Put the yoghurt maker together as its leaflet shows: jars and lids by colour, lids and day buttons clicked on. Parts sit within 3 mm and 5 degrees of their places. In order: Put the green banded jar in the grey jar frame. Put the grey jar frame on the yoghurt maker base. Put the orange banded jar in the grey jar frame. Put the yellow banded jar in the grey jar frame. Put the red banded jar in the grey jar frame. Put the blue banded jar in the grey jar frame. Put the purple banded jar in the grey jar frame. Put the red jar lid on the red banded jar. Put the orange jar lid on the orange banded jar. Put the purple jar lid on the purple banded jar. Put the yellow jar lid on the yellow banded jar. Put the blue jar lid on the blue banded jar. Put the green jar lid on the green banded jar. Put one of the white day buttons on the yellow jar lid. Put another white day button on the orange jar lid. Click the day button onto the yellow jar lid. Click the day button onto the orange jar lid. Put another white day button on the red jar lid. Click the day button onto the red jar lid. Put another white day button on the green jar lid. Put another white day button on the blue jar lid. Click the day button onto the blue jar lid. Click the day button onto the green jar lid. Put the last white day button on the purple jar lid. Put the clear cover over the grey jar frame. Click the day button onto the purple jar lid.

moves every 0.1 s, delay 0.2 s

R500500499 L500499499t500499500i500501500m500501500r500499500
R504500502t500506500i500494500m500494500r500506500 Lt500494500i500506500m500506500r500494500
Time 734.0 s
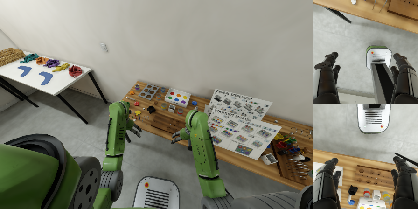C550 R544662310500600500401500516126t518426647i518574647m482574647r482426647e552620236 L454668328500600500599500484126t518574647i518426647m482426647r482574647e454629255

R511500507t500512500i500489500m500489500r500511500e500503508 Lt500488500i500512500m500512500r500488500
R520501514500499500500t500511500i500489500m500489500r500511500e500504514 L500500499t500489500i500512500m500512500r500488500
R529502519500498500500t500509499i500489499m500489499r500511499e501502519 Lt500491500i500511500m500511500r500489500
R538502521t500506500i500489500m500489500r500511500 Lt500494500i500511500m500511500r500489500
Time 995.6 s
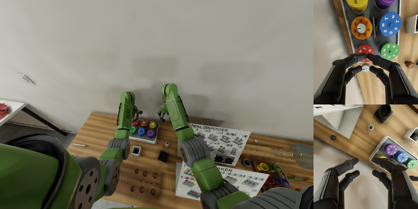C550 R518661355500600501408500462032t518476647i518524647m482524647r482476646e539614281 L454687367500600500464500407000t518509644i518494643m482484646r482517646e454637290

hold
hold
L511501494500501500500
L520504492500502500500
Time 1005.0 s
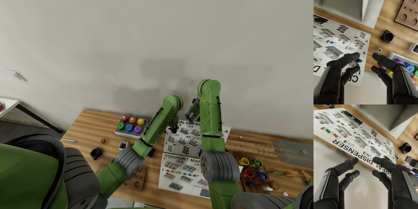C550 R560644339501600499409500459032t518476647i518524647m482524647r482476646e557606266 L520656328500600500401500485028t518522646i518478647m482478647r482522646e476622272

B489437501
B489435501
B489433501
B489432501
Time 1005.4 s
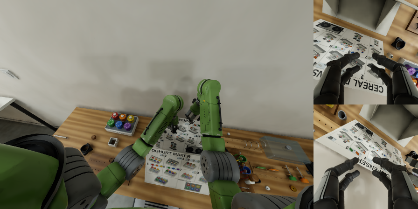C550 R559644339500600499409500459032t518476647i518524647m482524647r482476646e557606266 L519656328500600500401500485028t518522646i518478647m482478647r482522646e477622271

B489432501
B489431501
B489431501
B489432501
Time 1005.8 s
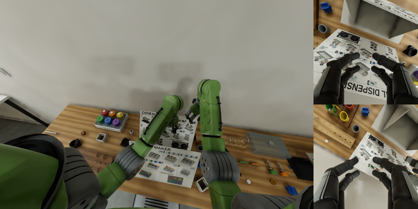C550 R559644340500600499409500459032t518476647i518524647m482524647r482476646e557606266 L519656328500600500401500485028t518522646i518478647m482478647r482522646e476622272

B489433501
B489434500
B489436500
B489440501
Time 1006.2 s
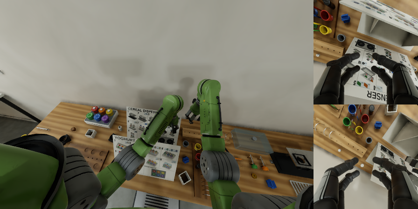C550 R559644340500600499409500459032t518476647i518524647m482524647r482476646e553606267 L519656328500600500401500485028t518522646i518478647m482478647r482522646e473622273

B490442501
B491445501
B492448501
B492452501
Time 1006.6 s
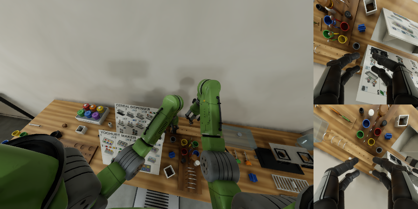C550 R559644340500600500409500459032t518476647i518524647m482524647r482476646e556606267 L519656328500600500401500485028t518522646i518478647m482478647r482522646e475622272

B493456500
B493461500
B494467500
B495472501
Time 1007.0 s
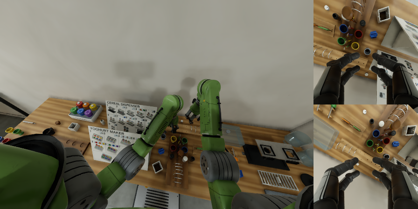C550 R559644340500600499409500459032t518476647i518524647m482524647r482476646e555606267 L519656328500600500401500485028t518522646i518478647m482478647r482522646e474622272

B496476501
B497481500
B498487500
B499493500
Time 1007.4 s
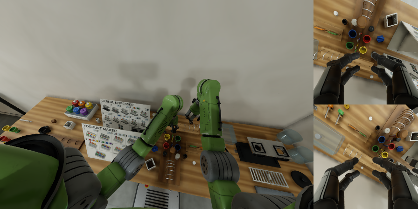C550 R559644340500600500409500459032t518476647i518524647m482524647r482476646e554606267 L519656328500600500401500485028t518522646i518478647m482478647r482522646e473622273

hold
hold
hold
hold
